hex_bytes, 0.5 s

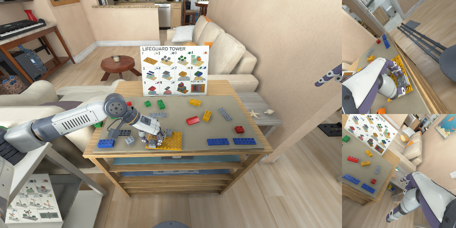R 421 192 259, 0 100 0, 0 0 100, 72, tips 15 -12 123, 15 105 124, 6 44 74, -10 40 66, -21 39 60. L -80 477 308, 1 100 -1, -100 1 2, 35, tips 14 -22 124, 24 -71 125, 7 -72 125, -10 -43 56, -22 -41 51. Base. Head 0 45. Camera 521, 0 71 71, 100 0 0

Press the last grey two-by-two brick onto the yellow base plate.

8008008008008008004138008008008008008008008008008008008008008008007BA9ED5DC7FA7F34B38EE8037EC7FF8008008007FF8157FF80282384B808812842800800800800800
